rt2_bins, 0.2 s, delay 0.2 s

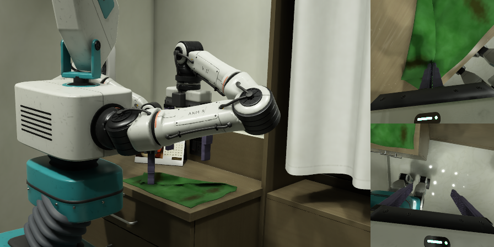R 244 -239 1086, 0 0 -100, 0 -100 0, 128. L 453 161 857, 0 0 -100, -67 -74 0, 3. Camera -615 -1120 1405, 68 71 -20, 72 -69 2

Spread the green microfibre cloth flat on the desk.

0 128 128 128 128 128 128 0 130 130 136 128 128 124 255
